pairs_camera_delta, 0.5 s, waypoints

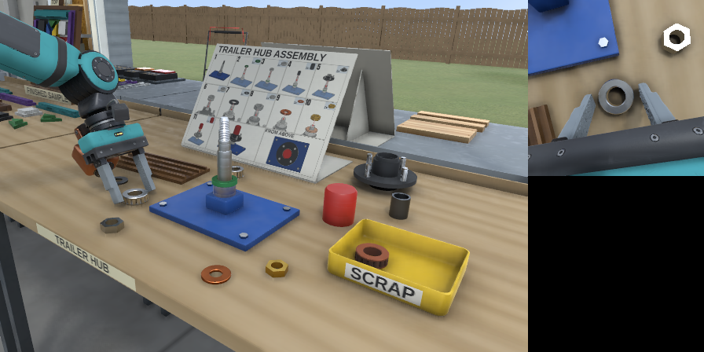R -247 28 762, 36 93 6, -57 27 -77, 63. Base. Camera 325, 3 -93 -36

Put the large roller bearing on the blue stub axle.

position x=+0 y=+3 z=+1 rotation rx=+0.0 ry=+0.0 rz=+0.0 grip=-40 | base forward=+0 left=+0 turn_left=+0.0
